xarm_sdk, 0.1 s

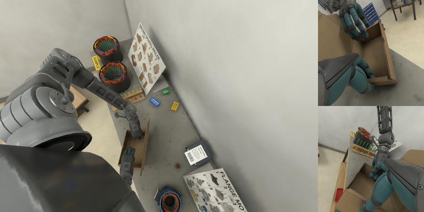R 52 145 116, 7 18 -98, 62 76 18, 78, tips 14 -6 123, 21 87 125, 4 87 126, -12 88 121. L 159 251 37, 0 -4 -100, 28 96 -4, 5, tips 7 -32 124, 20 -49 121, 4 -56 123, -12 -61 122. Base. Head 55 69. Camera 192 46 930, 21 30 -93, 82 -57 0
right.set_servo_cartesian([52.2, 144.6, 116.2, 169.5, -3.1, 141.5])
right.set_gripper_position(690)
right.move_thumb(14.0, -5.8, 123.5)
right.move_index(21.2, 86.9, 125.2)
right.move_middle(4.1, 87.4, 125.6)
right.move_ring(-12.1, 88.0, 121.2)
left.set_servo_cartesian([159.3, 250.5, 36.5, -177.9, 0.6, 163.5])
left.set_gripper_position(47)
left.move_thumb(7.5, -32.0, 123.7)
left.move_index(20.3, -48.7, 121.2)
left.move_middle(4.2, -56.0, 122.7)
left.move_ring(-12.1, -61.0, 121.7)
base.move(0.0, 0.0, 0.0)
head.move(54.9, 68.7)

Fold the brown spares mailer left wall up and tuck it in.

right.set_servo_cartesian([67.2, 189.7, 107.9, 160.8, -6.0, 131.2])
right.set_gripper_position(509)
right.move_thumb(16.0, 15.2, 124.5)
right.move_index(21.2, 87.0, 125.6)
right.move_middle(4.1, 87.5, 125.6)
right.move_ring(-12.0, 88.2, 121.2)
left.set_servo_cartesian([166.9, 235.3, 37.6, -177.7, 0.6, 163.3])
left.set_gripper_position(5)
left.move_thumb(19.5, -65.0, 109.7)
left.move_index(20.3, -49.7, 122.2)
left.move_middle(4.2, -55.0, 122.7)
left.move_ring(-12.1, -53.1, 117.7)
base.move(0.0, -0.1, 0.0)
